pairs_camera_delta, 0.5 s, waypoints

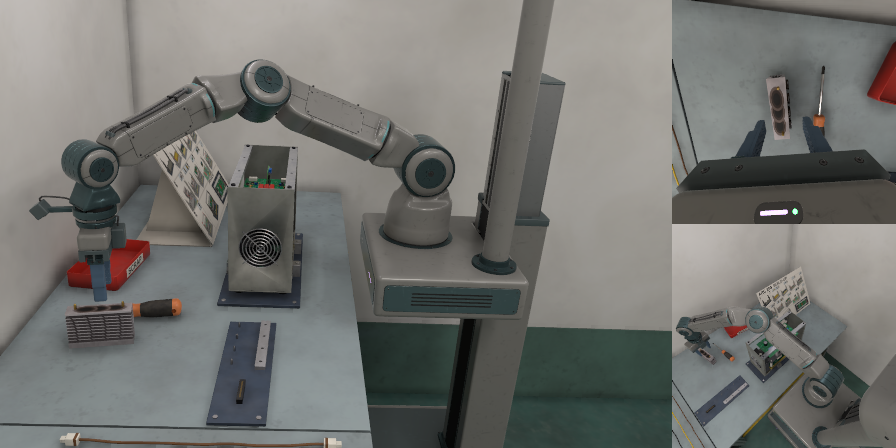R -412 109 1074, -6 92 38, -22 -38 90, 53. Base. Camera 639, 6 -92 -38

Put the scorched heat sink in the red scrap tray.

position x=-10 y=+39 z=+6 rotation rx=+0.2 ry=-0.3 rz=+0.0 | base forward=+0 left=+0 turn_left=+0.0
